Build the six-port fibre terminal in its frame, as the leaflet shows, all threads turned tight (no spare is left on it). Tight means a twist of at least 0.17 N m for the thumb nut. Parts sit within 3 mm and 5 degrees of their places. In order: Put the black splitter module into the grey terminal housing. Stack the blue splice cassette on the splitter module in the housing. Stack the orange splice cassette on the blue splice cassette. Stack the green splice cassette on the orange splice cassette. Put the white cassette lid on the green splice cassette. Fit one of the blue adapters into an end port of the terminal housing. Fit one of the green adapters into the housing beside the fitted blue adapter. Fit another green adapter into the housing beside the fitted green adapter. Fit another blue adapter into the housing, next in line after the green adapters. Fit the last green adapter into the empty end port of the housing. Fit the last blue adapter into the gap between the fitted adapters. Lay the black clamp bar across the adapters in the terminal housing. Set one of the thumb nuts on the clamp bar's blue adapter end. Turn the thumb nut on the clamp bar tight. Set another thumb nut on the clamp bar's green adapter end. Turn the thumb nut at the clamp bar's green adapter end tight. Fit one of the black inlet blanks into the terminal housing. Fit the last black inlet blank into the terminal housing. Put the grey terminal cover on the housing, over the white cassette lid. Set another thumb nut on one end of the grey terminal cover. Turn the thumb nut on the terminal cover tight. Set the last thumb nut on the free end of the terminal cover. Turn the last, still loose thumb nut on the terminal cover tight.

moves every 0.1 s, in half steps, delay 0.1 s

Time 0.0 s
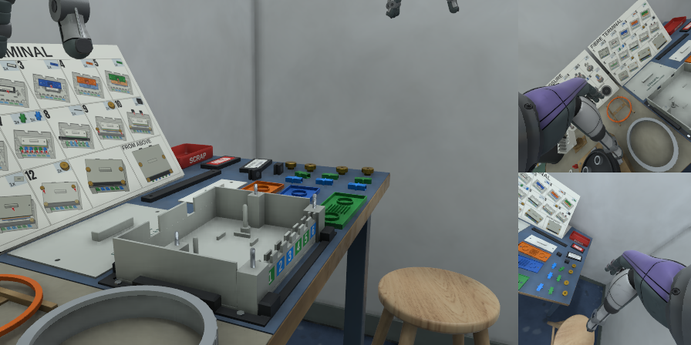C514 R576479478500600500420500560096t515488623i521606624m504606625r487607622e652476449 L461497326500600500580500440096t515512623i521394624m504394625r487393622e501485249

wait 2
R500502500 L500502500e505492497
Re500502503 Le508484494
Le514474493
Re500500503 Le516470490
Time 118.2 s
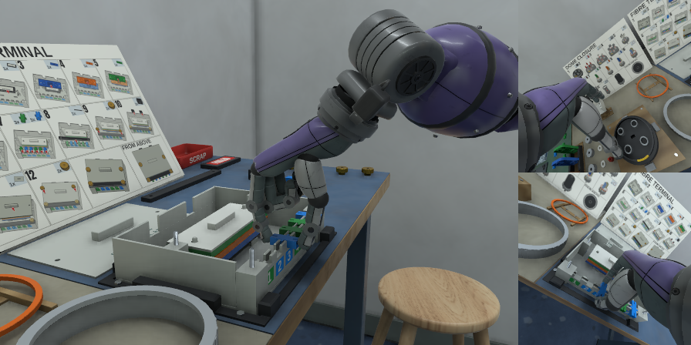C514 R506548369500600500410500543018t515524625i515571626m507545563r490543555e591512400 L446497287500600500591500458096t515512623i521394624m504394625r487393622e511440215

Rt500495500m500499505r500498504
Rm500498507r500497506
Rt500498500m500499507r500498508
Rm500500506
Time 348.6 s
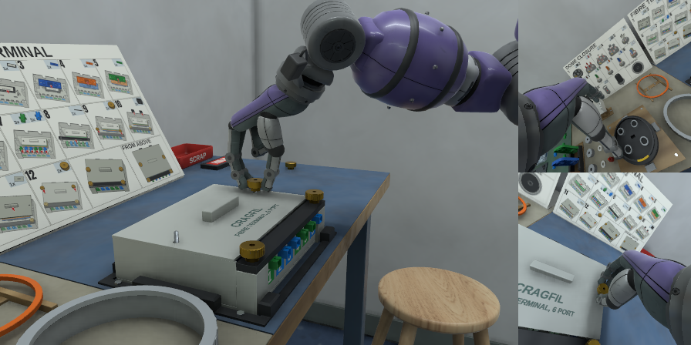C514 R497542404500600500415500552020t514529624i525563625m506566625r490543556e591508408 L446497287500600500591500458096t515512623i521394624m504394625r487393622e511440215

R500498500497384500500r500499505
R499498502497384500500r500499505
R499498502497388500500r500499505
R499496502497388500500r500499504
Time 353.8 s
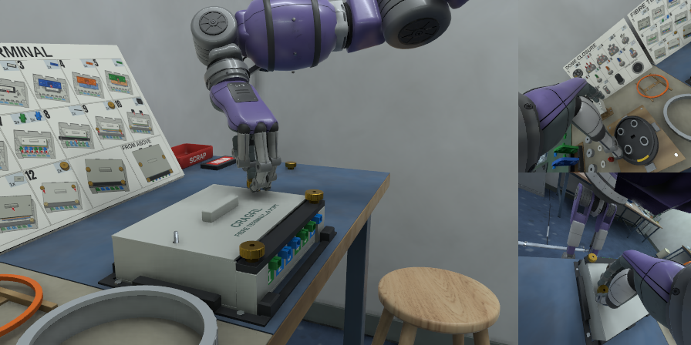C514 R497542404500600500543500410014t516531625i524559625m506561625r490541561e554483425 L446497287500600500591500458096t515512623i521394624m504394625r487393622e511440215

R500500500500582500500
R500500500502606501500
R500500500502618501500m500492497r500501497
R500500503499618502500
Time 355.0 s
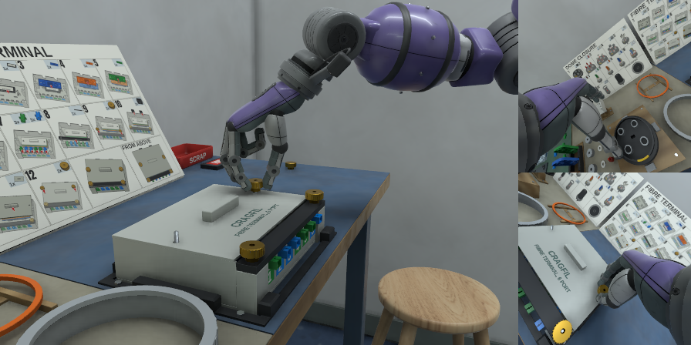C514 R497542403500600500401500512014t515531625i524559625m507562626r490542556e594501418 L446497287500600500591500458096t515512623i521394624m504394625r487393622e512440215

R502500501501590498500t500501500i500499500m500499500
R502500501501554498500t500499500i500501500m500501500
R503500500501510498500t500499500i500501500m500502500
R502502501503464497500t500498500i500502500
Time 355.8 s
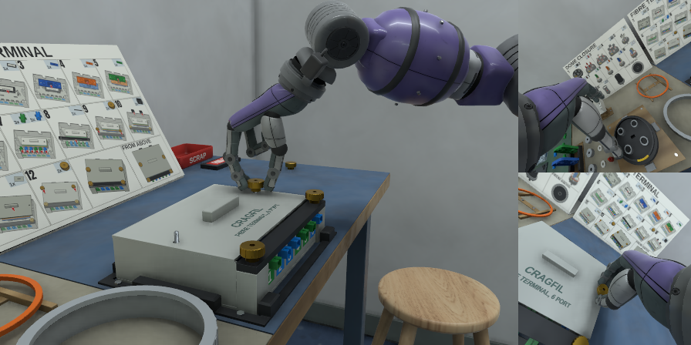C514 R497542403500600500405500530023t515527625i524564626m507566626r490542557e593505413 L446497287500600500591500458096t515512623i521394624m504394625r487393622e511440215

R502498501497386500500r500499506
R500498503497384500500r500499505e458442554
R499498502497384500500t500501500
R498498499497384500500
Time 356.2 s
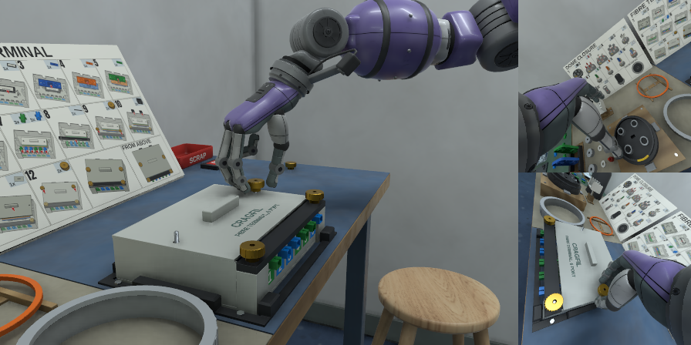C514 R498542404501600502413501450029t515525625i524568626m507569625r490540564e590491430 L446497287500600500591500458096t515512623i521394624m504394625r487393622e511440215

R498498499497382500500m500499500
R498498499498382499500t500504500i500496500m500496500
R498498499498378499500t500505500i500494500m500495500
R498498499498386499500t500505500i500494500m500495500
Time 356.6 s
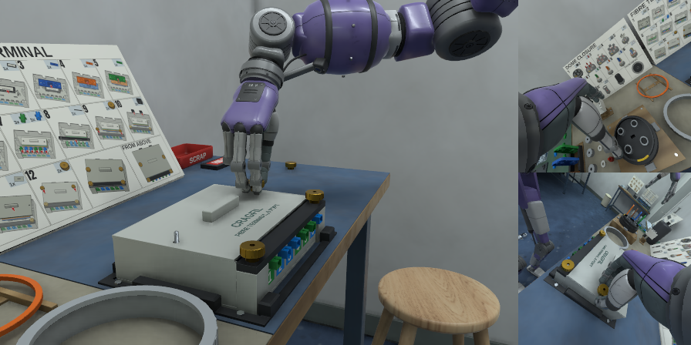C514 R498542404499600501476501403026t515526625i524567626m507567625r490540566e573487430 L446497287500600500591500458096t515512623i521394624m504394625r487393622e511440215

R498498499498408499500t500505500i500494500m500495500
R500498497500440497500t499500500i500494500m500495500
R500498497501484498500t499503499i500498499m500499499
R498500499501528498500t500509497i499497498m500498498r500501499
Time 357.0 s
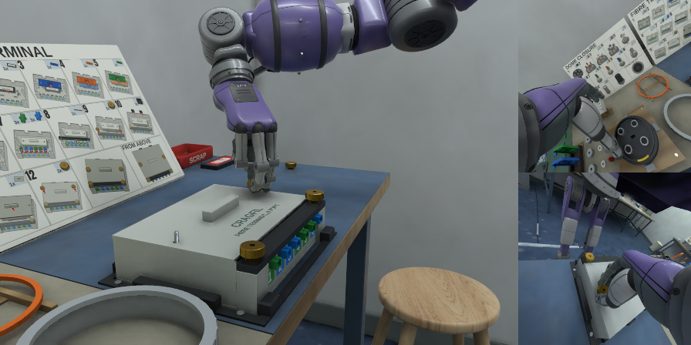C514 R497542404500600500538500408017t516529625i524561626m507562626r490540566e556484425 L446497287500600500591500458096t515512623i521394624m504394625r487393622e511440215

R500500500500574500500t500515496i499496498m499497498r500500497
R500500500500604500500t500515496i499495498m499495498
R500498500500616500500t501513496r500500497
R500498500499616502500i499494498m500493497r500500497
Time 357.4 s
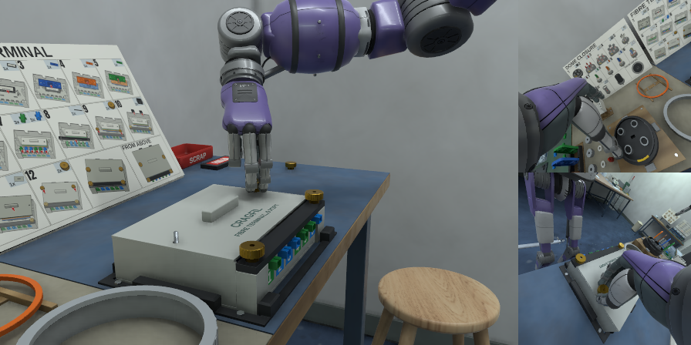C514 R497542404500600501497501400015t515531624i524560625m506563625r490540563e566487428 L446497287500600500591500458096t515512623i521394624m504394625r487393622e511440215

R500500500500618503500m500493498
R500500500500618503500r500501497
R500498500499614502500e573530480
R500500500499614502500r500501497
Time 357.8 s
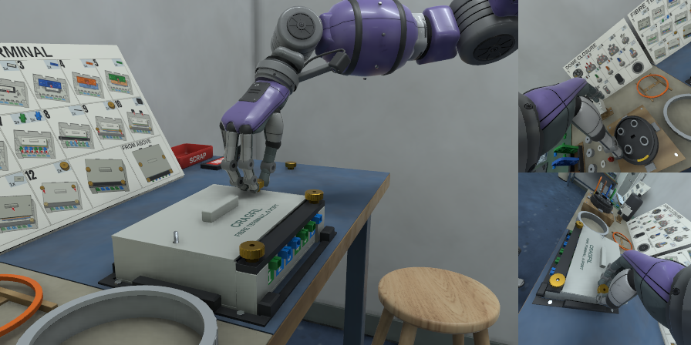C514 R497542403500600501425501434015t515532624i524560625m506563625r490540560e586489430 L446497287500600500591500458096t515512623i521394624m504394625r487393622e512440215

R498500499500614500500e535566433
R500500500502616501500
R500500500500618500500t502512497r500501499
R500500500500614500500t502509498i499496499m500495498
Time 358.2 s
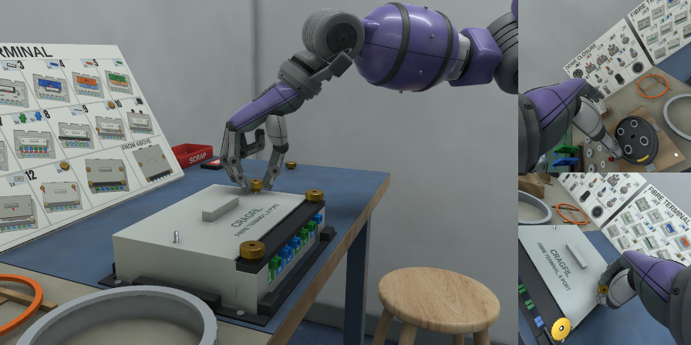C514 R497542403500600500400500508015t515532624i524560625m506563625r490541557e594501418 L446497287500600500591500458096t515512623i521394624m504394625r487393622e512440215

R500500500501594498500t500503500i500499500m500498500
R502498501503564497500t500499500i500501500m500501500r500499501
R503500500503518497500i500501500m500501500
R501502498501474498500t500498499i500502499m500502499
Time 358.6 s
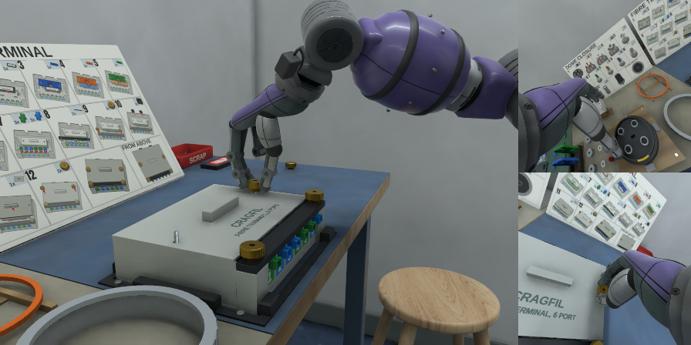C514 R497542404499600499426500567017t515530625i524561625m507564626r490542557e589512400 L446497287500600500591500458096t515512623i521394624m504394625r487393622e511440215

R501502498501428498500i500502500m500503500
R500502500501398498500t500496500i500504500m500504500
R502500501500382500500t500497500
R502500501498380499500i500503500r500500502
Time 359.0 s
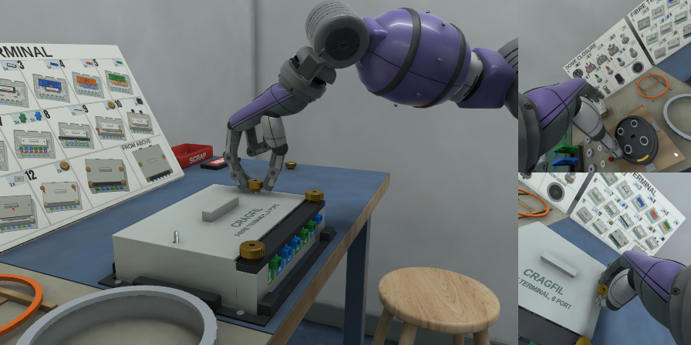C514 R497542403500600501406500533023t515528624i524564625m507567626r490541557e593507411 L446497287500600500591500458096t515512623i521394624m504394625r487393622e511440215

R502500501497380497500r500499505
R499498502496382499500r500499506
R497498503497380500500r500499505
R499498502497384500500r500500503
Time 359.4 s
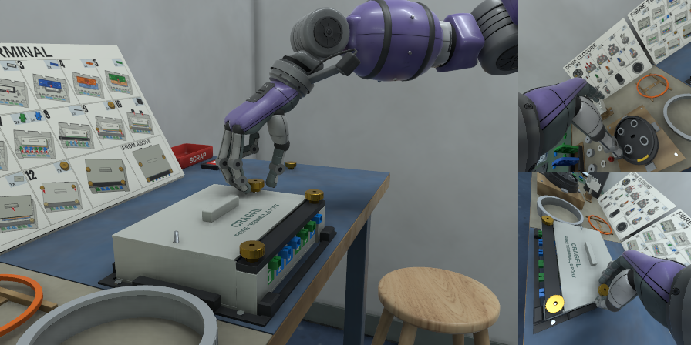C514 R498542403501600501412502452027t515526624i524567625m507568626r490540562e590491429 L446497287500600500591500458096t515512623i521394624m504394625r487393622e512440215

R498498499497380500500r500500502
R498498499497382500500t500502500i500497500m500496499r500500502
R498498499498378499500t500504500i500495500m500494499
R498498499498384499500m500495500
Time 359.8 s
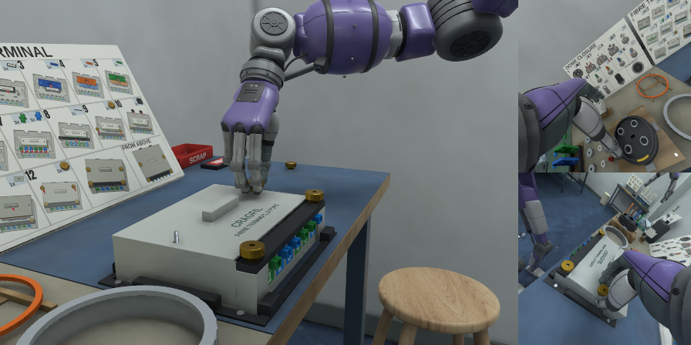C514 R498542404499600501474501403026t515526624i524567625m507567625r490540566e573487430 L446497287500600500591500458096t515512623i521394624m504394625r487393622e511440215

R498496499500404497500t500503500i500495500m500496500
R498498499500432497500t500498500i500495500m500495500
R501498498500464497500i500495500m500498500
Rt500504499i499498499m500499499r500500499
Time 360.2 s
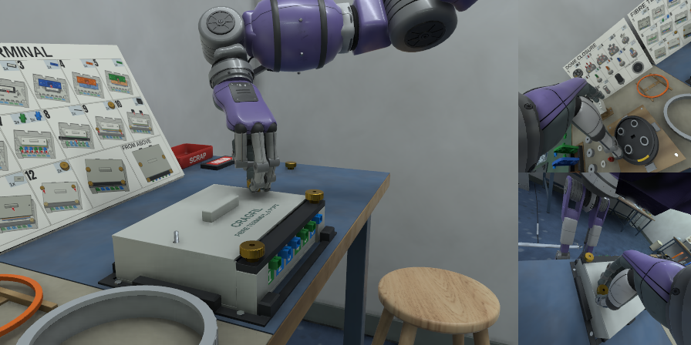C514 R497542404500600500539500408018t515528624i524561626m507562625r490540566e556484425 L446497287500600500591500458096t515512623i521394624m504394625r487393622e511440215

Rt501510498i499497498m500498498r500500497
Rt501514497i498496498m499495498
R500500500500504500500i499495498r500500497
R500500500500518500500t501510498r500500497
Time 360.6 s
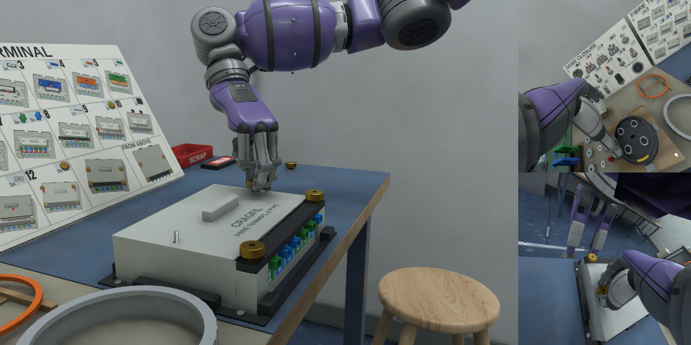C514 R497542404500600500544500410016t515530624i524560625m506561625r490540564e554483424 L446497287500600500591500458096t515512623i521394624m504394625r487393622e511440215

R500500500500538500500r500500497
R500500500502572501500r500500497
R500500500502600501500i499495499r500501497
R500500500499616502500
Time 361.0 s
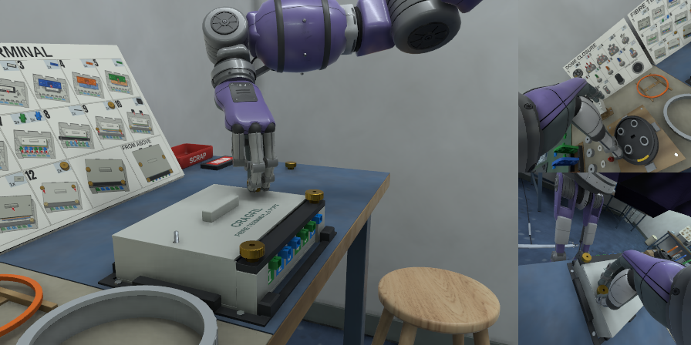C514 R497542404500600501519501402016t515530624i524560625m506560625r490540560e561485426 L446497287500600500591500458096t515512623i521394624m504394625r487393622e512440215

R500502500499616502500t502511497i499494498m500495498r500501498
R500502500499618502500r500501498
R502500501499620502500
R502500501499614502500r500501499
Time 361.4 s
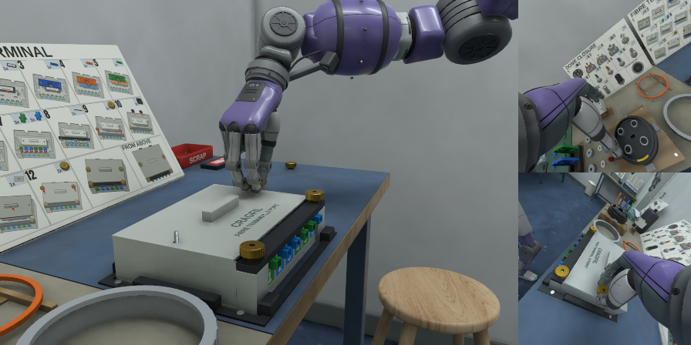C514 R497542404501600501441501419015t515530624i524560625m506561625r490541557e581489430 L446497287500600500591500458096t515512623i521394624m504394625r487393622e512440215

R501502498502614501500
R501502498502614501500
R501500498502616501500
R500500500502618501500e494582397
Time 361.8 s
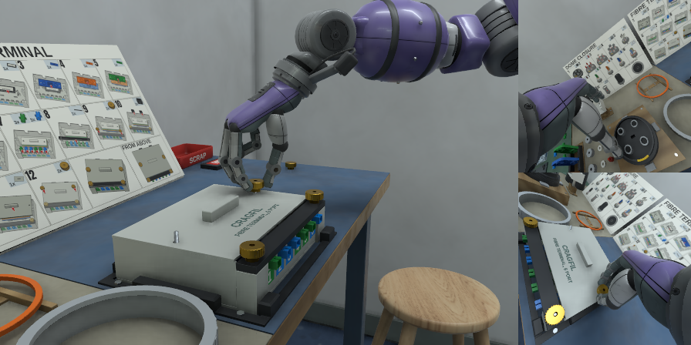C514 R497542404501600500401501486015t515531624i524561625m506561625r490542556e593495426 L446497287500600500591500458096t515512623i521394624m504394625r487393622e512440215

R500500500502616501500t501508498i499495499m500495498r500501500
R500500500502594501500t500503499i500498499m500498499r500501500
R501500498503566500500t500499500i500501500m500501500r500499500
R501500498501522498500t500499500m500501500r500499500
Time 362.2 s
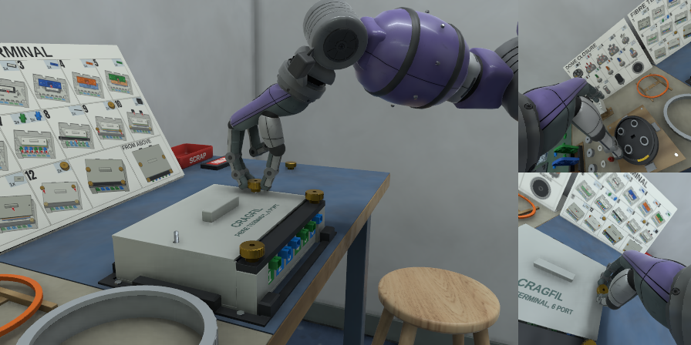C514 R497542404499600499419500559016t515530624i525561625m506561625r490543556e590509406 L446497287500600500591500458096t515512623i521394624m504394625r487393622e511440215

R500500500501480498500t500499500i500502500m500502500
R502502501501434498500t500498500i500502500m500502500
R500502500501402498500t500496500i500504500m500504500e535442599
R500500500500386500500t500498500i500503500m500503500
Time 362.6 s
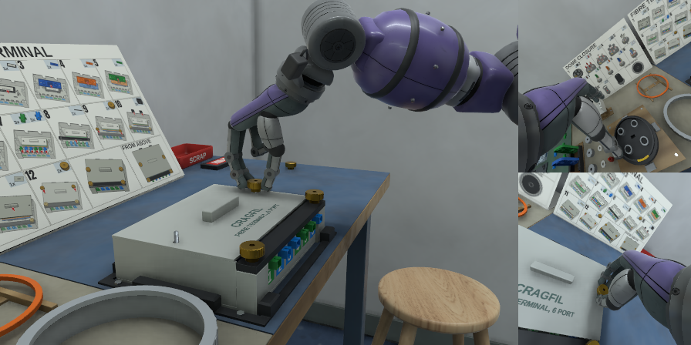C514 R497542404500600500414500552020t514529624i525564625m506564625r490542556e591508407 L446497287500600500591500458096t515512623i521394624m504394625r487393622e511440215

R502500501498384499500i500503500m500502500r500500501
R500498503497384500500t501500500i499502500m500501500r500499505
R500498503497386500500i499501500r500499505
R500498503497390500500t500499500r500499506e448462532
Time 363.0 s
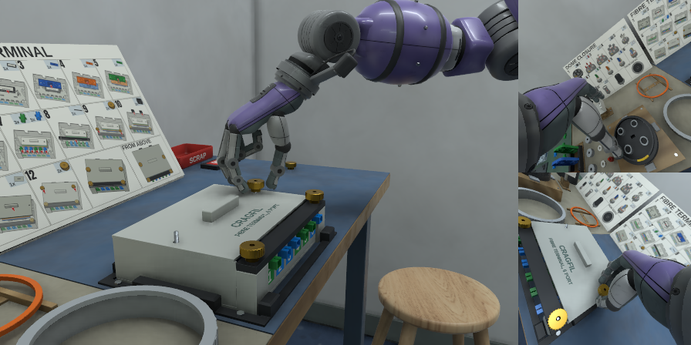C514 R498542403501600501404501473026t515526624i525568625m506567625r490542558e592493428 L446497287500600500591500458096t515512623i521394624m504394625r487393622e512440215

R499498502497386500500r500499505
R498498499497386500500
R498498499497382500500t500501500i500499500m501498500r500500502
R498500499498380499500t500504500i500495500m501495500
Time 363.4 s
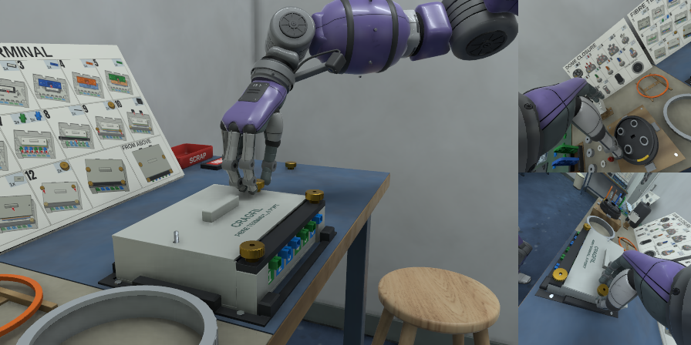C514 R498542404500600501449501414027t515526624i524568625m506568625r490540565e580487432 L446497287500600500591500458096t515512623i521394624m504394625r487393622e511440215

R498500499500382497500m500495500
R498498499501398498500t500504500i500495500m500494500
R500498497501424498500t500503500i500495500m500494500
R501498498501468498500t500499500i500495500m500500499
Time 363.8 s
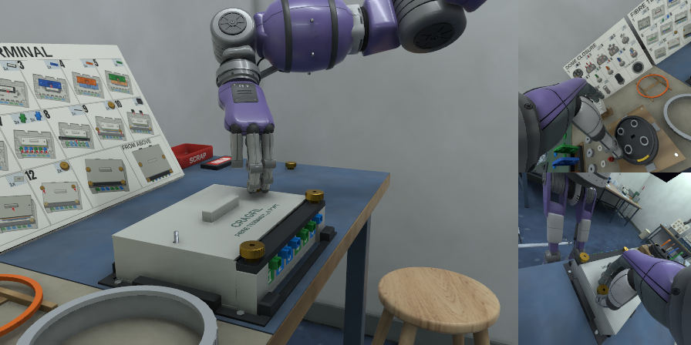C514 R497542404499600500526500403018t515529624i524563625m506562626r490541566e559484427 L446497287500600500591500458096t515512623i521394624m504394625r487393622e511440215

R500498500501510498500t500502500i500499500m500498499
R502500501500560500500t500508498i499498499m500496498r500500499
R502500501500594500500t501510497i499497498m500494498r500500497
R502500501500614500500t501510497i499496498
